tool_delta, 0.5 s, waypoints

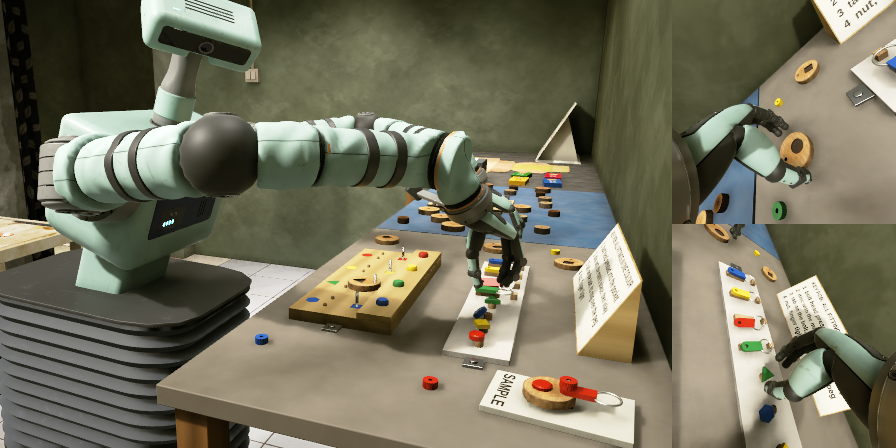R 226 265 784, 0 100 1, 95 0 32, 29, tips 13 19 104, 20 60 105, 5 60 105. L 327 294 1119, 0 100 0, -100 0 6, 61, tips 13 -3 104, 20 -77 106, 5 -76 105. Base. Camera 1118, 0 23 97, 100 -1 0

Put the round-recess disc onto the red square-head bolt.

R500500500500500500501t500500500i500500500m500500500 L500500511500500500496t500497500i500502500m500503500 B500500500
